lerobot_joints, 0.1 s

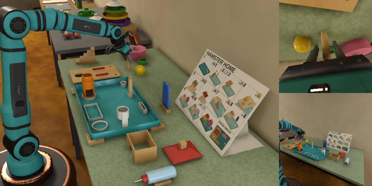R joints -4 3 107 -2 41 5, 777 43 62, 47 1 -88, 0 100 0, 47. Base. Camera -215 -1269 739, 56 68 -48, 77 -64 0
{"j1.pos": -3.9, "j2.pos": 3.3, "j3.pos": 107.1, "j4.pos": -2.3, "j5.pos": 41.2, "j6.pos": 5.1, "grip.pos": 43, "forward.pos": 0.0, "left.pos": 0.0, "turn_left.pos": 0.0}

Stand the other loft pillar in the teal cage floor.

{"j1.pos": -3.8, "j2.pos": 3.4, "j3.pos": 107.1, "j4.pos": -2.3, "j5.pos": 41.2, "j6.pos": 5.0, "grip.pos": 7, "forward.pos": -0.2, "left.pos": 0.0, "turn_left.pos": 0.0}
